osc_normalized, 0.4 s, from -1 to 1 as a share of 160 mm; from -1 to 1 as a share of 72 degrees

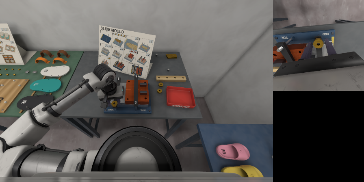R 538 123 84, 0 1 -100, -13 99 1, 43. Base. Head 0 54. Camera 243 0 608, 58 0 -81, 0 -100 0

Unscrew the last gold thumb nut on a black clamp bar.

[0.000, -0.002, -0.001, 0.002, 0.004, -0.670, 0.22, 0.000, 0.000, 0.000, 0.000, 0.000]
